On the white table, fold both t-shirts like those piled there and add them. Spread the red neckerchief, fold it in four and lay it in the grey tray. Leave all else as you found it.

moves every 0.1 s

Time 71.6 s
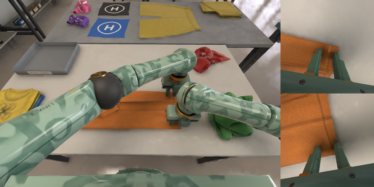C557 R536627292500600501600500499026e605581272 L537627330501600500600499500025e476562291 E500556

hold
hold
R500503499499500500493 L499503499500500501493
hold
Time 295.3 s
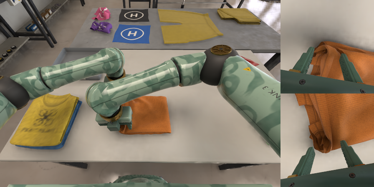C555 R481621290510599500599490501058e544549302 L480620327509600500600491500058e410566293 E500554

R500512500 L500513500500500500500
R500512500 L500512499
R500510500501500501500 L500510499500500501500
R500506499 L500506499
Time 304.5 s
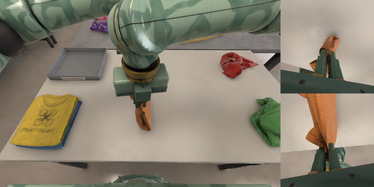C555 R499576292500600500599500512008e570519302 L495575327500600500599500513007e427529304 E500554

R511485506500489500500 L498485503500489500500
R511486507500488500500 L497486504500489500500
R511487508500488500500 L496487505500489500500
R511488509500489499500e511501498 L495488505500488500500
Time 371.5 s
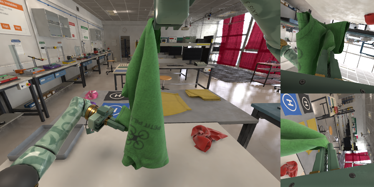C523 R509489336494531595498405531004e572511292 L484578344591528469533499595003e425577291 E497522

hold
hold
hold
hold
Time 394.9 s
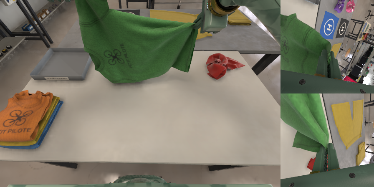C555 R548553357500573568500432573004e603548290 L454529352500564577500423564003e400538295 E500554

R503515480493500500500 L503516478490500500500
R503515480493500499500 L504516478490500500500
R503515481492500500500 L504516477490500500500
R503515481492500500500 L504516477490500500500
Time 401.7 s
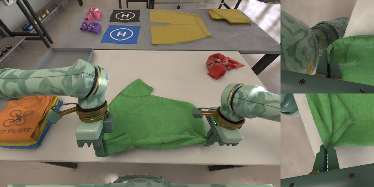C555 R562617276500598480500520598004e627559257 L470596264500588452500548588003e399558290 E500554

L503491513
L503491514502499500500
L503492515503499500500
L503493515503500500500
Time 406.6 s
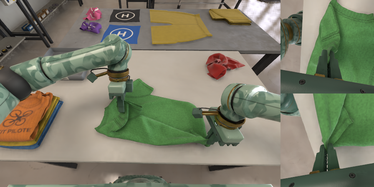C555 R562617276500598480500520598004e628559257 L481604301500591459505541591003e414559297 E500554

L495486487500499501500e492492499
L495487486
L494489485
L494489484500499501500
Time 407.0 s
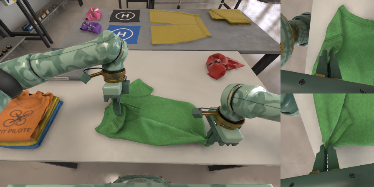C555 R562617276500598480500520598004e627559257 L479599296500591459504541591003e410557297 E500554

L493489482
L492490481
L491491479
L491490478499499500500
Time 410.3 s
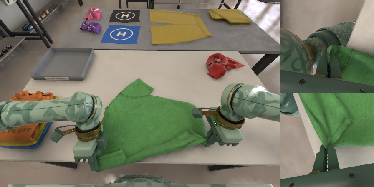C555 R562617276500598480500520598004e628559257 L461617256500583444500556583003e390573276 E500554

L502487508
L503484511
L503484512
L504486514
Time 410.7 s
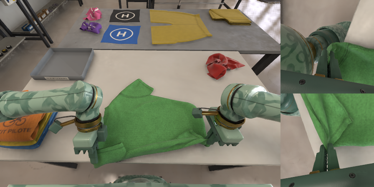C555 R562617276500598480500520598004e628559257 L463611261500583444500556583003e391568280 E500554

L504488515
L505492517
L506496518e507499507
L506499520
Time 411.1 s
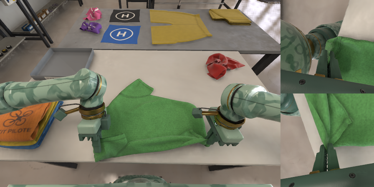C555 R562617276500598480500520598004e628559257 L464608267500583444500556583003e394565284 E500554

L507500522
L508499523
L508500523
L508500522501500499500
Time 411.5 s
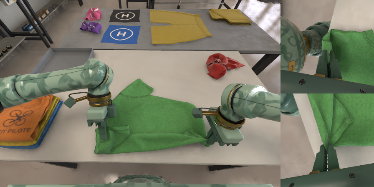C555 R562617276500598480500520598004e627559257 L468608277500583444500556583003e398564288 E500554

L508501521
L507503520501500500500
L507506519502500500500
L507509518
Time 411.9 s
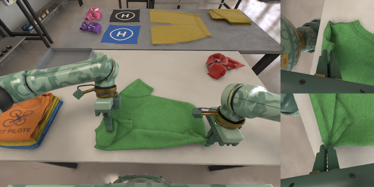C555 R562617276500598480500520598004e627559257 L471609286500583445500555583003e403563291 E500554

L506511516
L506513515501500500500e511510501
L506513514502500500500e511511500
L505513513
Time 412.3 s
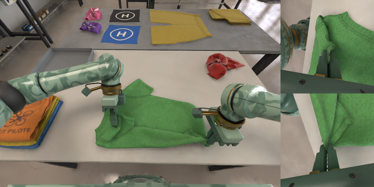C555 R562617276500598480500520598004e628559257 L474615293500584446500554584003e408567292 E500554

L504511511
L503507506501499500500
hold
L500500500
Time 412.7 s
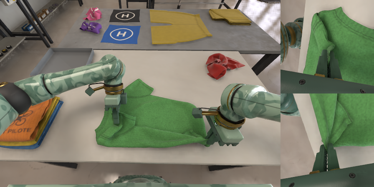C555 R562617276500598480500520598004e627559257 L475618295500585447500553585003e410569292 E500554

hold
L500500500
L501501502
L503503505501501500500
L504504507
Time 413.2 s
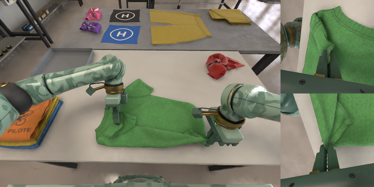C555 R562617276500598480500520598004e628559257 L475619297500585447500553585003e411569292 E500554

L505504508501500500500
L506504509501500500500
L506504509
L506504509502500500500
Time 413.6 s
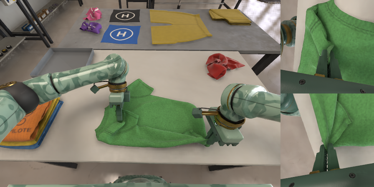C555 R562617276500598480500520598004e628559257 L478621300500585448500552585003e415570293 E500554

L505504508
L505504507
L505503506501500500500
L503501504
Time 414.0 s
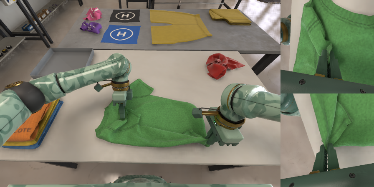C555 R562617276500598480500520598004e628559257 L480622304500586449500551586003e418570294 E500554

L501500501501500500500
hold
hold
L500499500500500500511
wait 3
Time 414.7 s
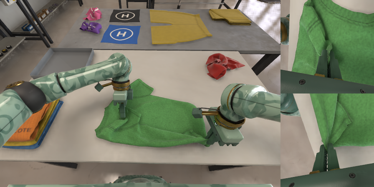C555 R562617276500598480500520598004e628559257 L480622304500587450500550587003e418570294 E500554

hold
hold
L500500499500500500503
hold
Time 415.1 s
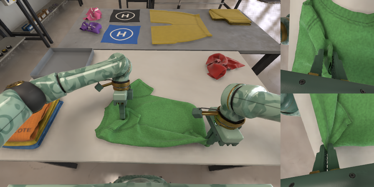C555 R562617276500598480500520598004e628559257 L480622304500587450500550587017e418570294 E500554

L500500499500500500503
hold
L500499500
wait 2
L499499500
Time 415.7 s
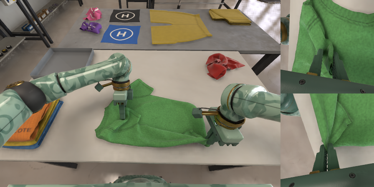C555 R562617276500598480500520598004e628559257 L480622304500587450500550587020e418570294 E500554

L499493502501500500503
L499487505502500500505
L499483505503500499500
L498483503504500499503
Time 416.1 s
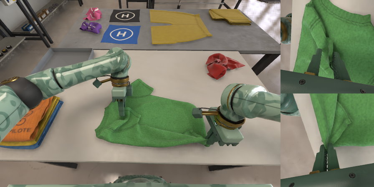C555 R562617276500598480500520598004e627559257 L479617306500588453501547588028e417567295 E500554

L496482498508501499500
L494481494511502499503
L492485491512503499500e482497495
L490491489511504499504
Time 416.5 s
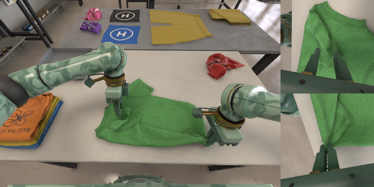C555 R562617276500598480500520598004e627559257 L477611304501594466503534594031e411564294 E500554

L488497486511504499500
L487499484510504499503
L487501481510505500500
L487502480510505500504
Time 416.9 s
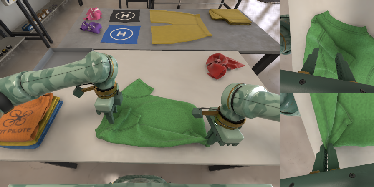C555 R562617276500598480500520598004e628559257 L472610296500599483511517598042e403565290 E500554

L487502480509504500500
L487502481509504499500
L489505483508504500500
L490507485506503500500
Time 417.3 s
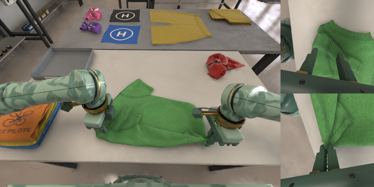C555 R562617276500598480500520598004e628559257 L467612289500600495516504599042e396567285 E500554

L491509487505503500500e493512486
L492511488505502500500e492513486
L493513488504502500500e494512487
L494513490504502501500e494510488
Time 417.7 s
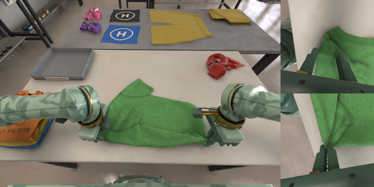C555 R562617276500598480500520598004e628559257 L464616284501600501519498598042e392572279 E500554

L496508494
hold
R500500500
hold
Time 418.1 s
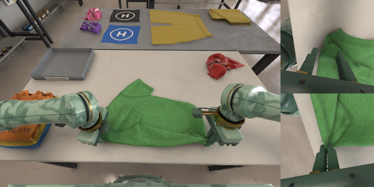C555 R562617276500598480500520598004e627559257 L463618283500600504520497598042e391573277 E500554

hold
L500503499
L500506500
L500508500
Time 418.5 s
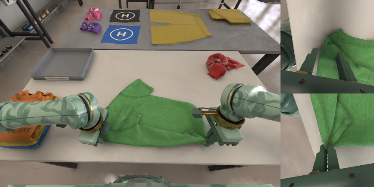C555 R562617276500598480500520598004e627559258 L463620283500600503520497598042e391574276 E500554

L500509500
L500510500
L500509500
L500508500
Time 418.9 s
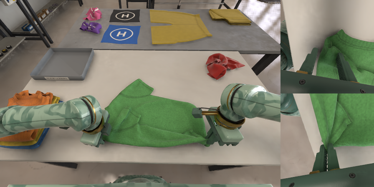C555 R562617276500598480500520598004e627559258 L463624283500600503520497598042e391577274 E500554

L500507500
L500504500
hold
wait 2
L500501499
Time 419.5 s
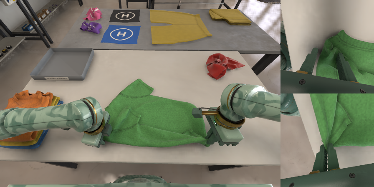C555 R562617276500598480500520598004e627559258 L463626283500600504520497598042e391578273 E500554

L500502499
L500503500
L500503500
L500503500
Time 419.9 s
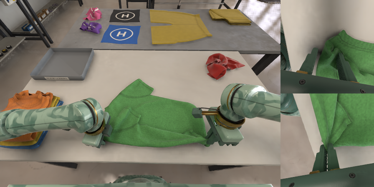C555 R562617276500598480500520598004e627559258 L463627283500600503520497598042e391579273 E500554

L500502500
L500502500
L500502500
L500503500
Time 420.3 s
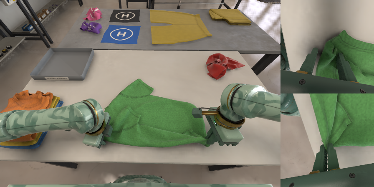C555 R562617276500598480500520598004e627559258 L463628284500600504520496598042e391579272 E500554

hold
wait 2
L500502499
L500502499499500500494
hold
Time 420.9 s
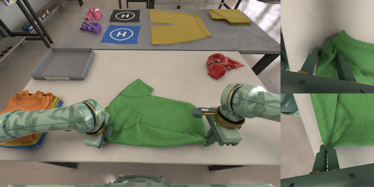C555 R562617277500598480500520598004e627559258 L463628284500600504520496598036e391580272 E500554

L499503499499501500494
hold
L499502498500500500493
hold
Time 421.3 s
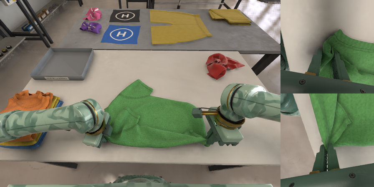C555 R562617276500598480500520598004e627559258 L463628284501600504521496598024e391580272 E500554

L500503498499500500494
hold
L499503498499500500493
hold
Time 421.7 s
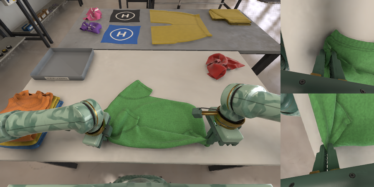C555 R562617276500598480500520598004e627559258 L463628284501600504521496598012e391580272 E500554

L499503498499500501496
hold
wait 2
L499502499
hold
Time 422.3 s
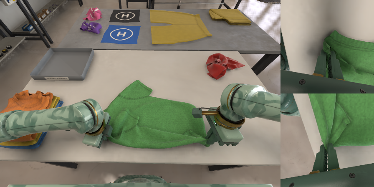C555 R562617276500598480500520598004e627559258 L463628284500600504521496598007e391579272 E500554

L500503499
hold
hold
hold
hold
hold
hold
hold
L499502498
hold
hold
L500503499
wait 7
L499502499
hold
L500503499
hold
hold
hold
hold
hold
hold
L499502499
hold
hold
L500503499
hold
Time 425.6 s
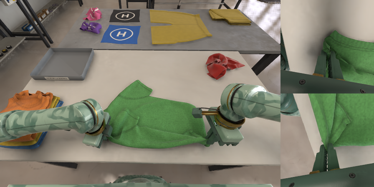C555 R562617276500598480500520598004e627559258 L463628284500600504521496598007e391579272 E500554

hold
hold
hold
hold
hold
hold
L499502499
hold
hold
L500503499
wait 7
R500498500 L499501499
R500491504501500500500 L499495503500499500500
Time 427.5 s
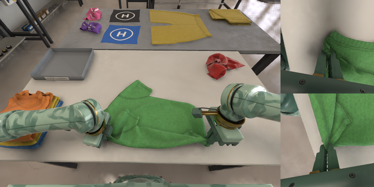C555 R562617277500598480500520598004e627559258 L463628284500600504521496598007e391579272 E500554

R501483508503500500500 L498487507500498500500
R501478509504500500500 L498481510501498500500
R501477509504500500500 L498479510501498500495
R501476511504500500500 L498478510501498500500
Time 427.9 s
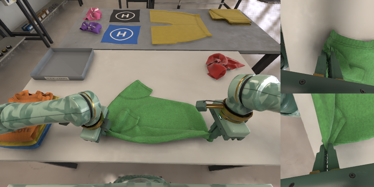C555 R562609280500599485500515599004e628555259 L462621287500600505518495598004e391574276 E500554

R501476512504500500500 L497478511501497500500
R501475513504500500500 L497477513501497500500
R501474513504500500500 L498476513501497500500
R501474514504500500500 L498476513501498500500
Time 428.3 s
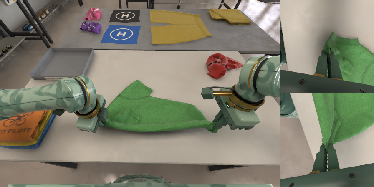C555 R563600285500600490500510600004e628550261 L461613292500600506515494599004e390567280 E500554

R500474514504500500500 L498476514502498500500
R500473515505499500500 L498475516503498499500e498485506
R501472516505500500500 L498474516505498499500e499485506
R501472517506500500500 L498474517506498500500e500484506
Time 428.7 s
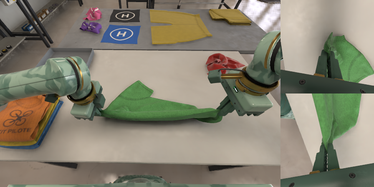C555 R563588291500600497499503600004e628545264 L460602298501600510512490599004e389559283 E500554

R501471518507500500500 L498473518506498500500
R500471520508500500500 L498473519507498500500
R500471521509500500500 L498473519507497500500
R500471522510500500500 L498473519507497499500
